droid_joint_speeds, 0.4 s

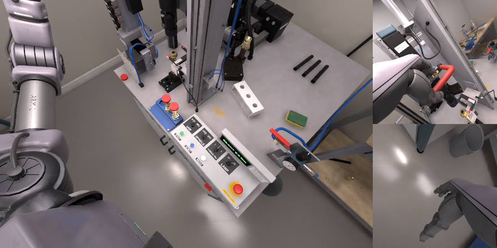R joints -29 11 63 0 -40 0, 7 -413 589, -67 -19 -71, 73 -5 -68, 96, tips 15 -12 123, 26 106 124, 5 106 125, -16 106 122, -40 102 103. L joints 60 63 83 99 -96 -27, 516 514 1403, 30 -28 -91, -68 61 -41, 37, tips 15 -21 124, 23 -73 125, 5 -72 125, -11 -40 66, -27 -38 60. Torso joints 547. Base. Head 40 68. Camera 204 36 1635, 29 24 -93, 64 -77 0

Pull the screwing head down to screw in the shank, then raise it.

[0.00, 0.00, 0.00, 0.00, 0.00, 0.00, 0.00, 0.000, 0.000, 0.000, 0.000, 0.000, 0.000, 0.000, 0.000, 0.000, 0.000, 0.000, 0.000, 0.000, 0.000, 0.000, -0.24, 0.03, 0.10, 0.03, 0.19, -0.04, 0.73, 0.000, -0.007, 0.002, -0.001, -0.002, 0.001, 0.000, 0.013, 0.000, 0.000, 0.000, 0.000, 0.000, 0.000, 0.000, 0.000, 0.000, 0.000, 0.000, 0.00, 0.00]
